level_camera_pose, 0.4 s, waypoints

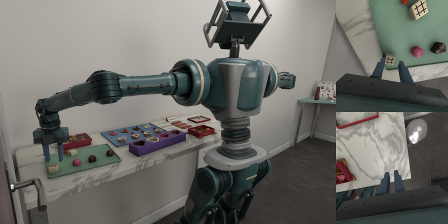R 446 331 1387, -1 100 -1, 78 1 62, 13. L -431 395 740, 0 100 0, 98 0 18, 36. Base. Camera 1331, 1 25 97, 100 -3 0
R612583597499600499578501562013 L392599435500600500598500518036 B500500500

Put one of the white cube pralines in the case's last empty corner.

L391599434500600500598500520036
